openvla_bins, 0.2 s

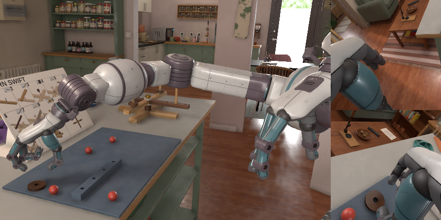R -370 171 863, -4 97 25, -98 0 -18, 32, tips 23 22 138, 24 95 139, 9 54 93. L 229 92 563, -3 96 28, 90 -10 43, 119, tips 21 14 152, 30 -130 154, 6 -130 154. Base. Camera 1331, 3 -96 -28

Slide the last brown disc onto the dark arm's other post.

126 138 126 127 127 126 70 128 128 128 128 128 128 128 128 128 128 128 128 128 128 128 255 128 128 128 128 128 128 128 128 128 128 128 128
